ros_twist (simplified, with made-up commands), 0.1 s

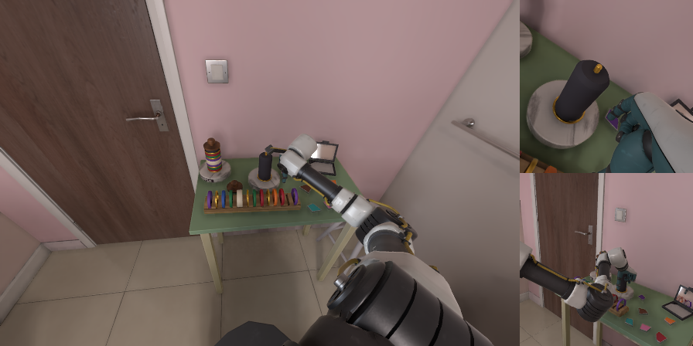R 482 -563 117, 5 4 -100, 79 -61 2, 56, tips 15 -2 125, 14 95 126, 6 43 74, -10 40 66, -21 39 60. Head -41 38. Camera 89 -63 650, 55 -52 -66, -66 -75 4

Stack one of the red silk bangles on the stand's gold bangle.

twist: {linear: {x: -0.068, y: 0.058, z: 0.017}, angular: {x: -0.57, y: 0.44, z: 0.03}}
gripper: {position: 0.056}
thumb: {thumb_x: 0.000, thumb_y: 0.000, thumb_z: 0.000}
index: {index_x: 0.000, index_y: 0.000, index_z: 0.000}
middle: {middle_x: 0.000, middle_y: 0.000, middle_z: 0.000}
ring: {ring_x: 0.000, ring_y: 0.000, ring_z: 0.000}
little: {little_x: 0.000, little_y: 0.000, little_z: 0.000}
head: {pan: 0.00, tilt: 0.00}
